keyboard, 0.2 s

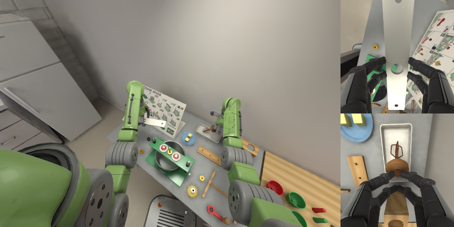R 347 704 462, 0 100 1, 58 0 82, 9, tips 18 -12 146, 18 14 146, -18 5 146, -18 -6 145. L -176 595 461, 0 100 0, 21 0 98, 44, tips 19 29 146, 18 -30 146, -18 -30 146, -18 30 146. Base. Camera 821, 0 75 66, 100 0 0

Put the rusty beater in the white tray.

R> d13 f13 s9 x9 L> x15
